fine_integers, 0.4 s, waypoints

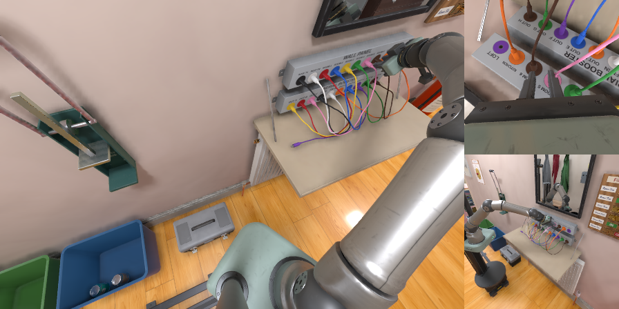R 844 112 1095, 70 38 -61, -71 35 -61, 21. Camera -12 190 1476, 42 31 -85, 59 -81 0
84448,11169,109496,-14086,17311,-2091,2144

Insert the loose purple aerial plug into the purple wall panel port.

68284,9266,108928,-17521,15187,2564,2544
